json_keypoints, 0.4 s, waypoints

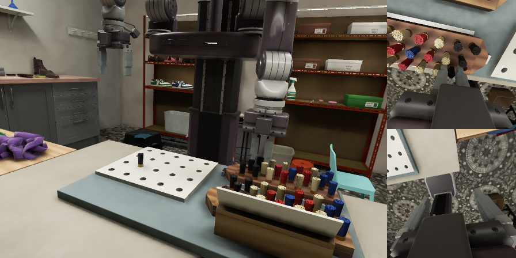R 318 -201 248, 0 0 -100, 0 -100 0, 94. L 372 306 64, 0 0 -100, 1 -100 0, 19. Base. Camera 915 362 270, -88 -39 -25, -42 91 6
{"right": {"points": [318.0, -200.7, 368.4, 317.7, -143.8, 248.3, 317.7, -257.8, 248.4]}, "left": {"points": [372.1, 305.7, 183.5, 372.7, 285.9, 63.5, 372.2, 325.3, 63.5]}, "base": [0.0, 0.0, 0.000]}

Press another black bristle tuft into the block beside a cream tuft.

{"right": {"points": [317.8, -201.6, 368.2, 317.7, -144.7, 248.2, 317.7, -258.7, 248.3]}, "left": {"points": [370.8, 304.6, 214.6, 372.3, 285.1, 94.5, 371.8, 324.6, 94.6]}, "base": [-0.2, 0.4, 0.000]}
